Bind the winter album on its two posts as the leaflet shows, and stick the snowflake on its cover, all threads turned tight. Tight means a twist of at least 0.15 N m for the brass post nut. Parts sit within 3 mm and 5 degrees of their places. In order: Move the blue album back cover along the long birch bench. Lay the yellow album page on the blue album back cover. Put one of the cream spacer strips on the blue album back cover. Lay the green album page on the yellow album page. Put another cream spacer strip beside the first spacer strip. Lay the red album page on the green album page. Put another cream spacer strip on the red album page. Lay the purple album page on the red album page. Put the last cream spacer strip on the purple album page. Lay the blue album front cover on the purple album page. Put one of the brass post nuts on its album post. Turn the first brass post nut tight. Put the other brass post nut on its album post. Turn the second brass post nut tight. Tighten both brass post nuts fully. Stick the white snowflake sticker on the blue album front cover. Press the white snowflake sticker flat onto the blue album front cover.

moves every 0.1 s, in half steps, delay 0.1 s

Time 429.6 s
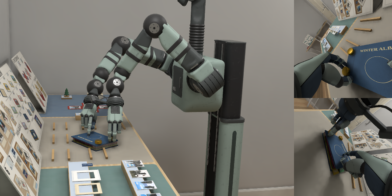C511 R441611630498598482488482402000t528566579i524593602m505534554r492531549e465531720 L465607606500600500487500599032t512483604i520439605m505438605r492466555e502504632

hold
Ri500499500
L502500499
R501506502i500498501
Ri500496501
R503508501
R503510501
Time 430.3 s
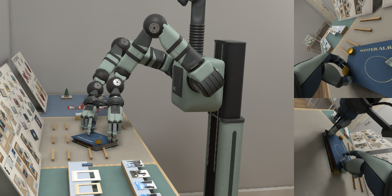C511 R441612630498598481488481403000t528566579i524594601m505534554r492531549e464531720 L465607606500600500487500599032t512483604i520438605m505438605r492466555e502504632

hold
R501510502 Li499499500
hold
R503510501i499493503
hold
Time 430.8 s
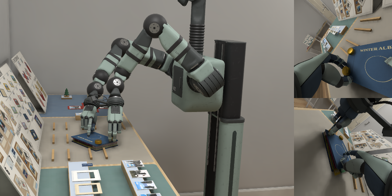C511 R441612630498598480488480403000t528566579i524594601m505534554r492531549e464532720 L465607606500600500487500599033t512483604i519438605m505438605r492466555e502504632

Ri499495502
Ri500495502 Li501500500
Ri500498501
hold
R503512501i500499501
hold
